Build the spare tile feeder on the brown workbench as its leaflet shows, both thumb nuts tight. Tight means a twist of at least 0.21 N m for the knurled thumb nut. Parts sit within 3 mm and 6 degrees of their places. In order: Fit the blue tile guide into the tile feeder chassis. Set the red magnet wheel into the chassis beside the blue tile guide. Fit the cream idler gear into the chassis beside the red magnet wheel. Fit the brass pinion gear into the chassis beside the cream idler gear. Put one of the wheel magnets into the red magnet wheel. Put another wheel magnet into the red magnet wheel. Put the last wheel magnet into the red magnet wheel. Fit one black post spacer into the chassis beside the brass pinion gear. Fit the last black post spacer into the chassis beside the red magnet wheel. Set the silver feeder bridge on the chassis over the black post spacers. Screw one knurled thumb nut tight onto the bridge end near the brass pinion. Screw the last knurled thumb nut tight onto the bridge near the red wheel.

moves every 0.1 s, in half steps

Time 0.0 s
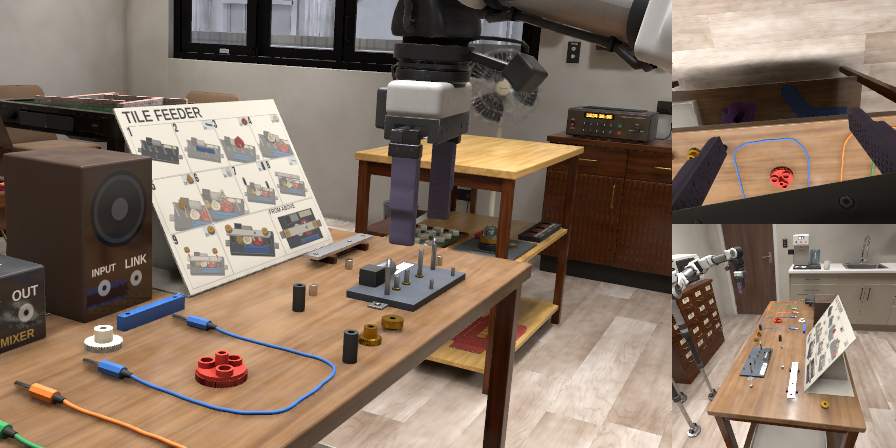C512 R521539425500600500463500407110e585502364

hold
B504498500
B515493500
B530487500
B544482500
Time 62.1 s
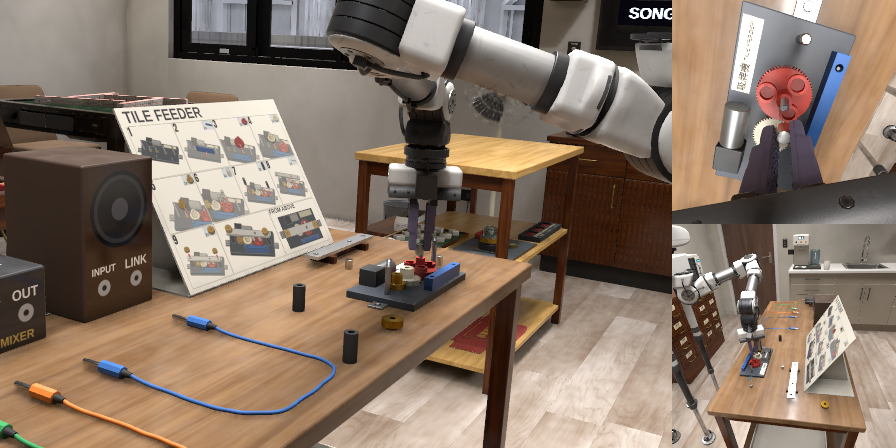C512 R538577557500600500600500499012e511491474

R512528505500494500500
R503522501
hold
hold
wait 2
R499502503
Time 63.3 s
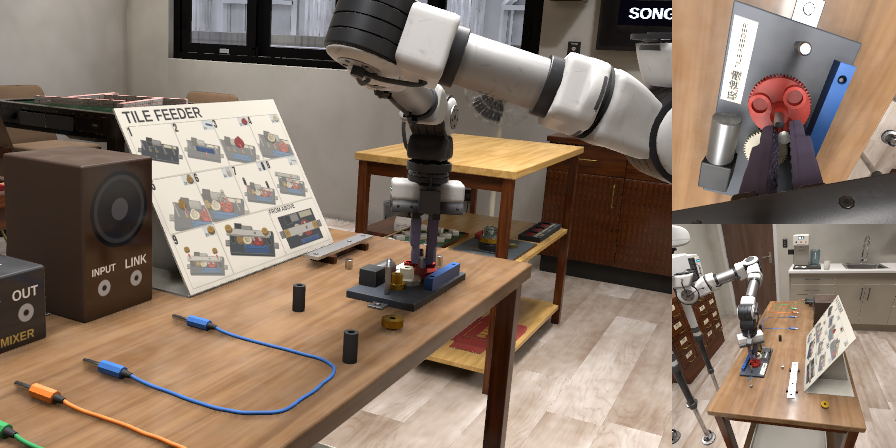C512 R539583557500600500600500500012e510494477

R500508500
R500504500
hold
hold
hold
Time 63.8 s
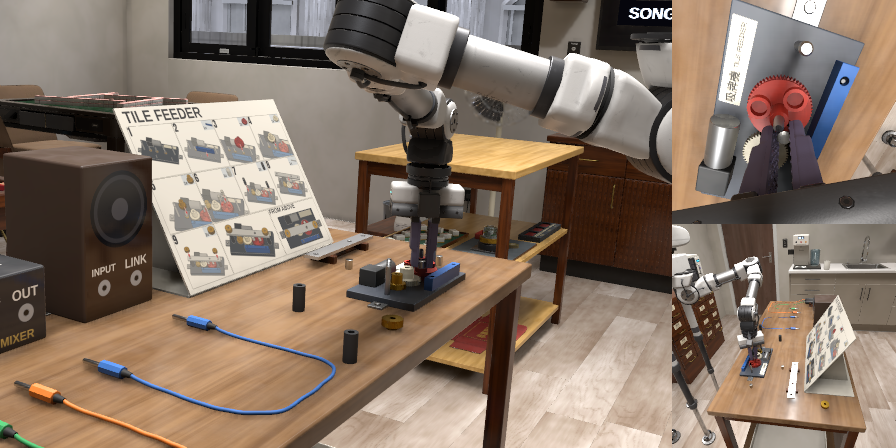C512 R539584557500600500600500500012e510495477

R500500500500500500513
hold
hold
hold
hold
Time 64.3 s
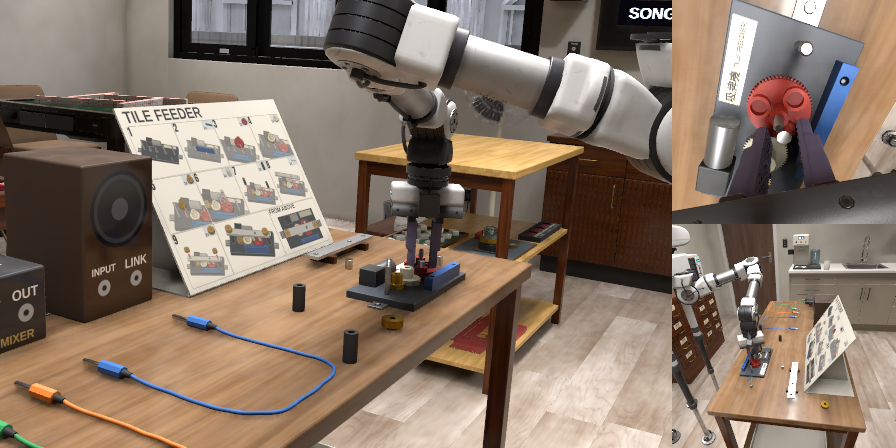C512 R539584557500600500600500500025e510495477

hold
R500492500
R500470500
R503450505500504500500
R505440518500514500500
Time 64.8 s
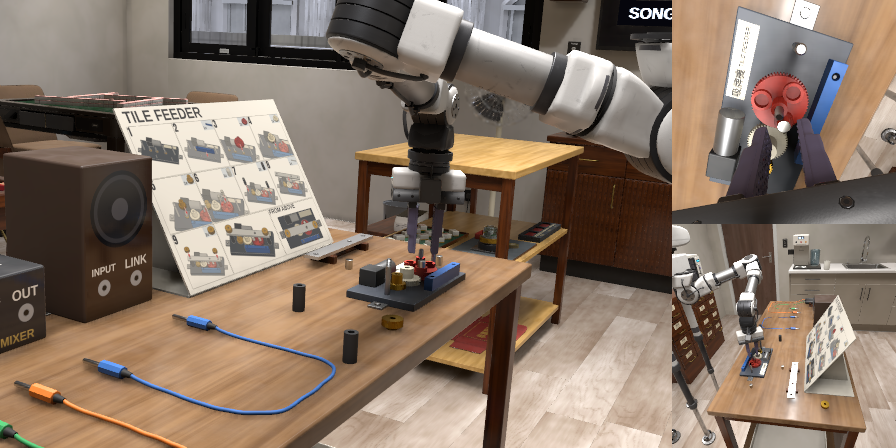C512 R539577558500600500600500498025e510492476

R514450542500534500500
R525472573500558500500
R534494598499578498500
R538506609499588498500
R536522606500586500500
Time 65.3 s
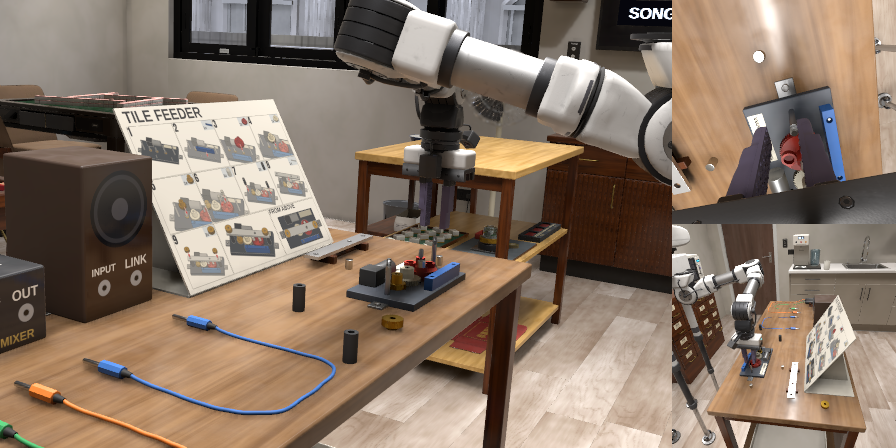C512 R546573580501600499581499441025e513495495

R531548593501576502500
R523562570502556499500
R512556539502532499500
R505538513
R501518502501504502500
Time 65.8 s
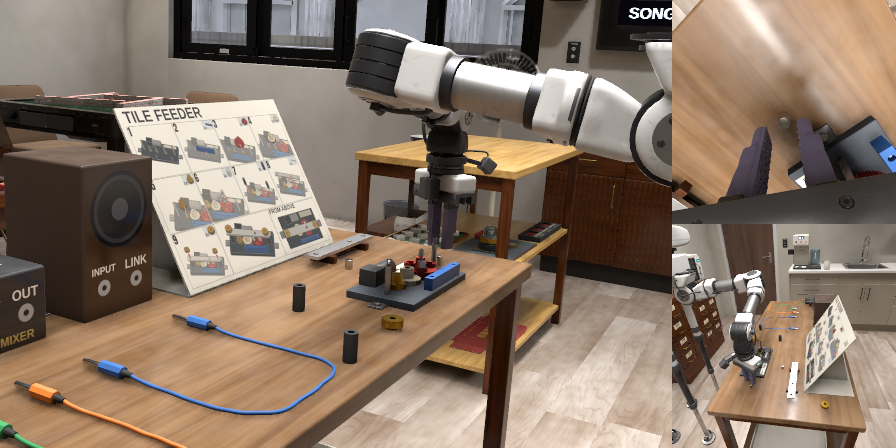C512 R550585592500600500555499417025e517506511

hold
hold
hold
R498510501
R498520501
R500526500
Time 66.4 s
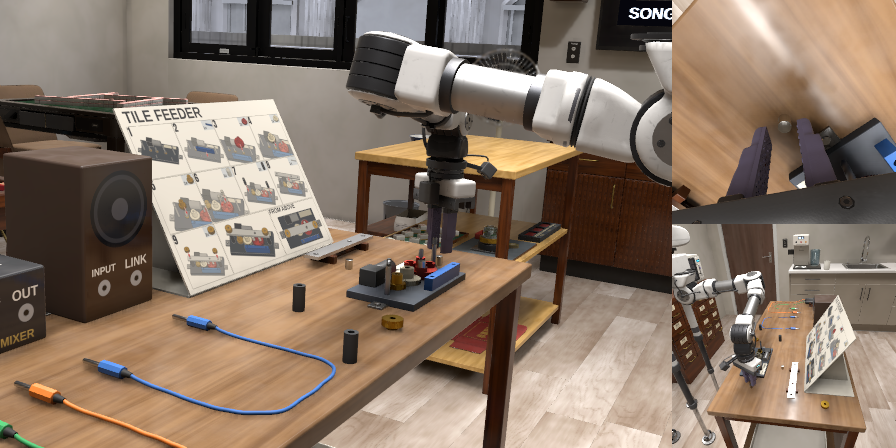C512 R550587592500600499555500416025e517507511

R500524500
R500518500
R500510500
R500504500
hold
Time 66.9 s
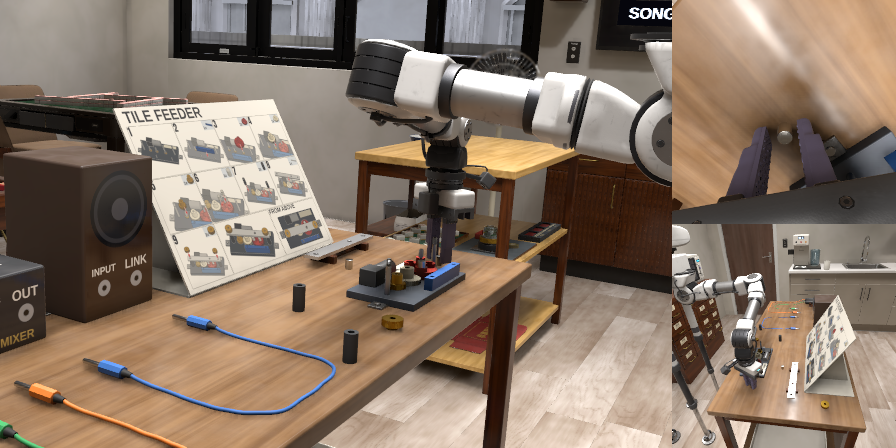C512 R550591592500600500555500416025e517509512

hold
R500500500500498500475
hold
R500500500500500500500
hold
hold
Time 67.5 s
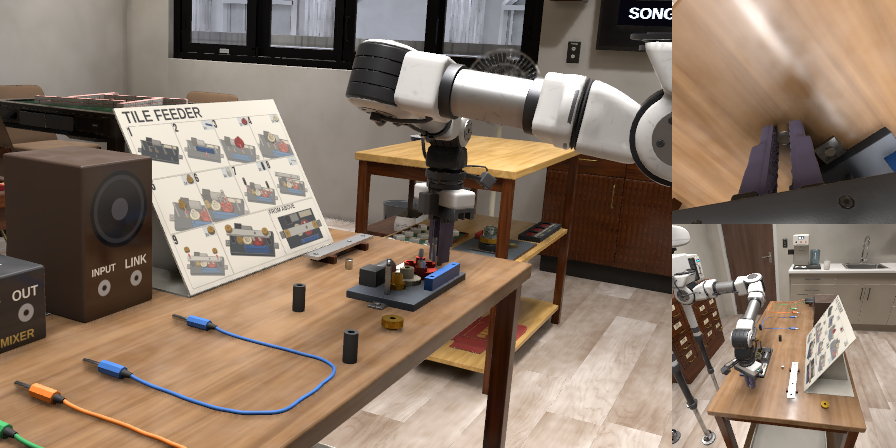C512 R550591592500600500555500417012e517509512

hold
R500486500
R500464500
R499436494
R496416484
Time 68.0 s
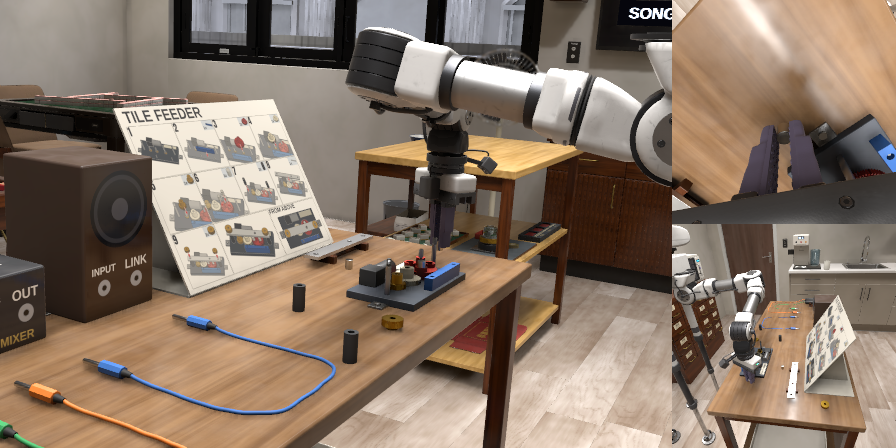C512 R550582592500600500555500417012e517505510

R488414458500504500500
R478428423500506500500
R471452397500506500500
R470480393499508498500
R476512411497508499500
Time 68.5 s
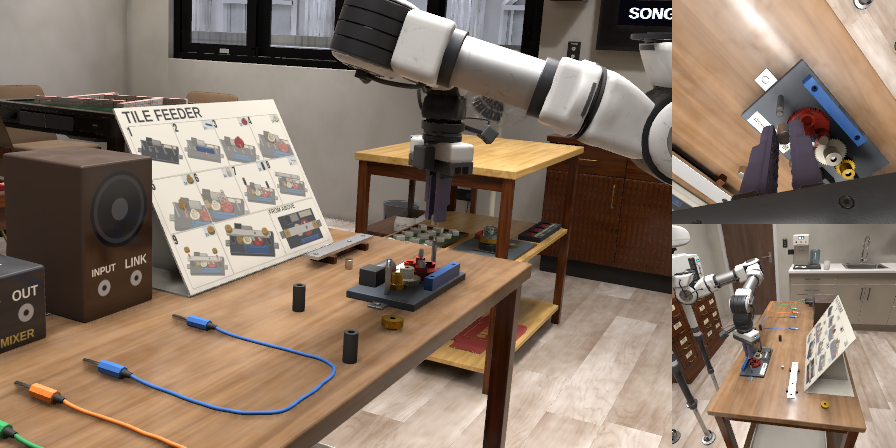C512 R544568570500600500551500414012e511495489

R482544439
R491560466
R497558486500502500500
R501540497
R500520500
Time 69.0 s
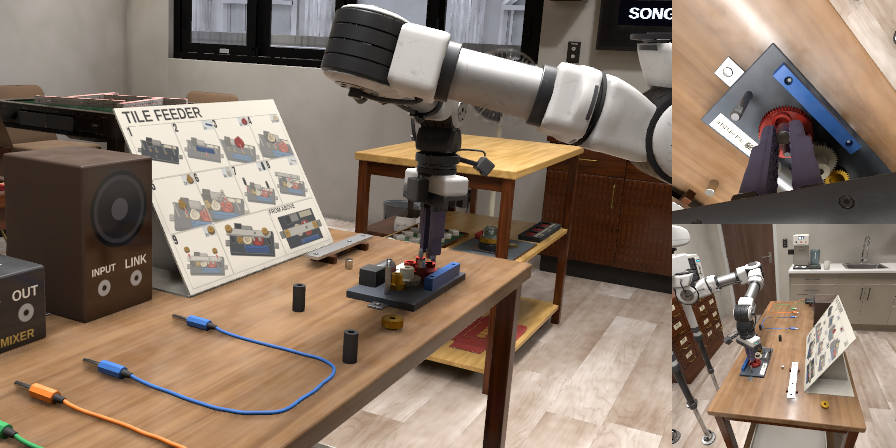C512 R543581564500600500549500413012e509500482

hold
hold
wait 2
R499504503
R499508503
R501510502
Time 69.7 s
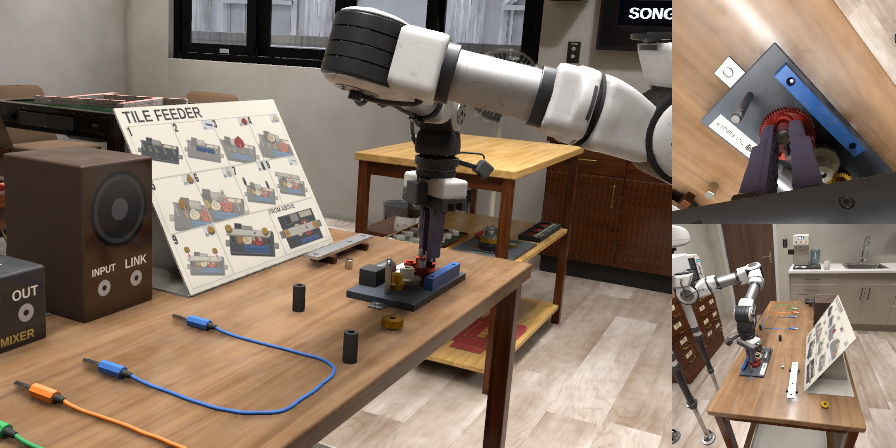C512 R542582564500600500549500413012e509501483

R501510502
R500512500
R500510500
R500506500
hold
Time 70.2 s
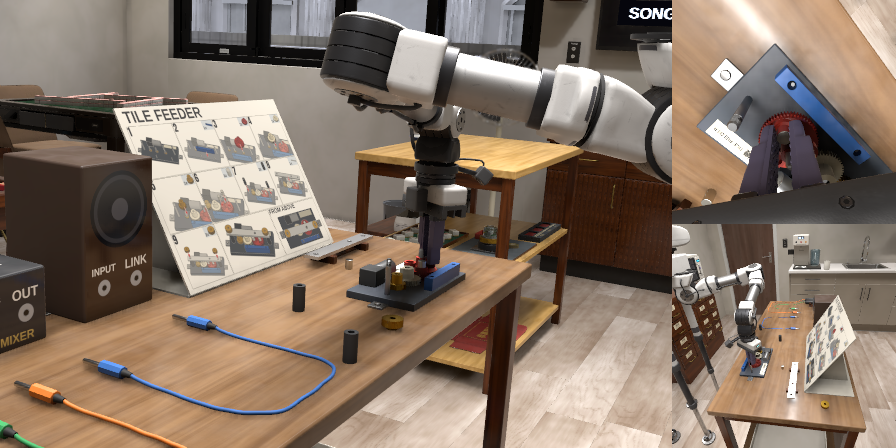C512 R542584564500600500549500413012e509502483

hold
R500502500500500500513
hold
hold
hold
hold
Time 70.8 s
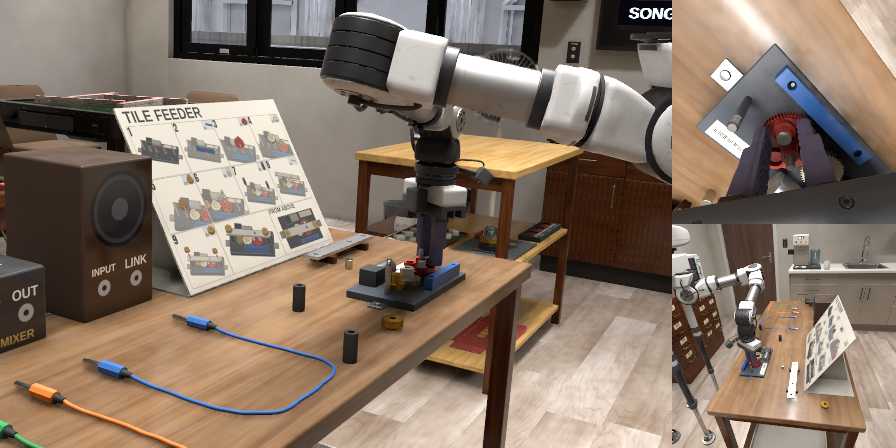C512 R542584564500600500549500413025e509502483

hold
R500494500
R500474500
R497452502500502500500
R482440508500516500500
R460446518500534500500
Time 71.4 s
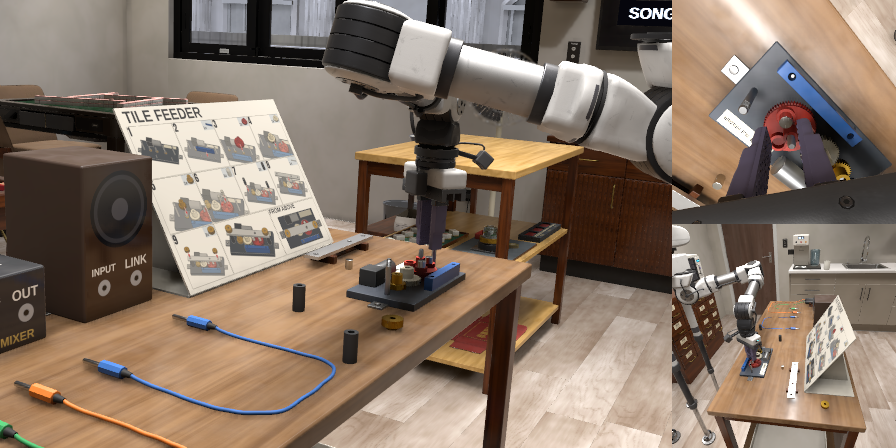C512 R541576565500600500545500411025e509498482

R429470533499562498500
R404500546499584498500
R389536552500594500500
R394560547500592500500
R418564538500574500500
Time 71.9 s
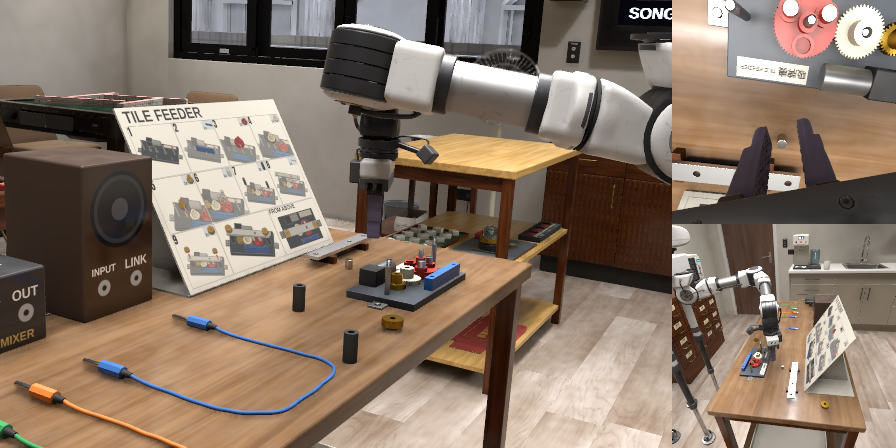C512 R517578576500600499477500403025e509506487

R446550526501548502500
R473528513501524502500
hold
hold
R500502500
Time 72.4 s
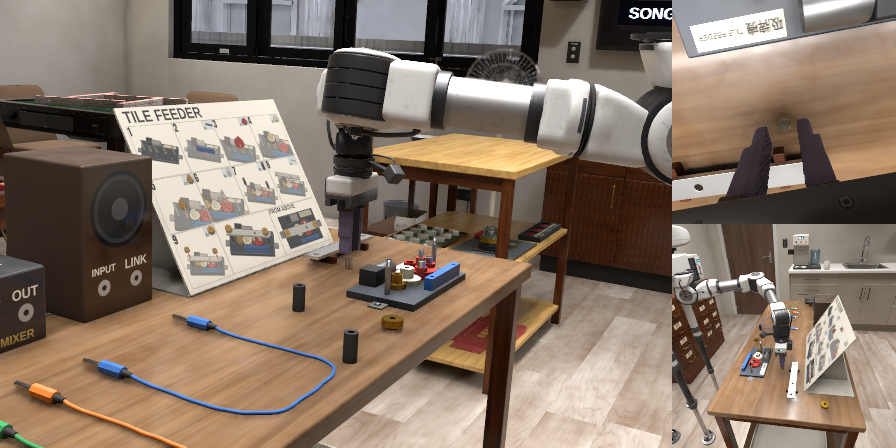C512 R510585579500600499455499411025e509511490

R500510500
R502520499
R502524499
R501522502
R501516502
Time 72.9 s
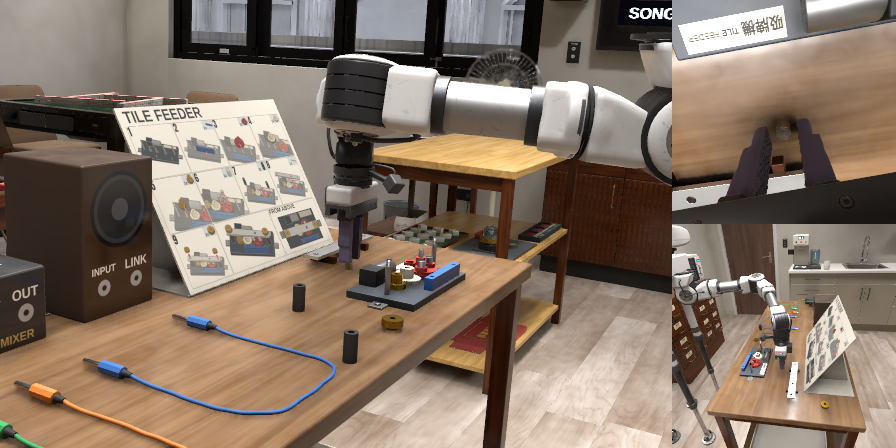C512 R510589579500600499455499410025e509514490

R500512500
hold
hold
hold
R500500500500500500475
hold
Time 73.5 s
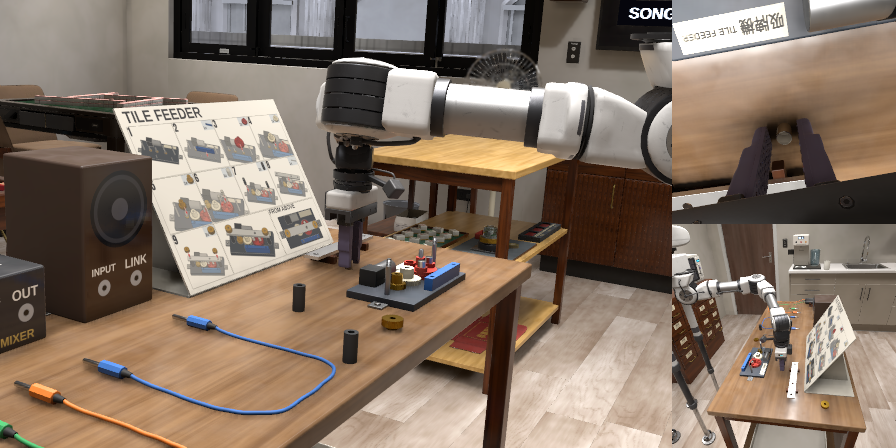C512 R510591579500600499455499410025e509514490

hold
hold
hold
hold
R500486500
R502462499
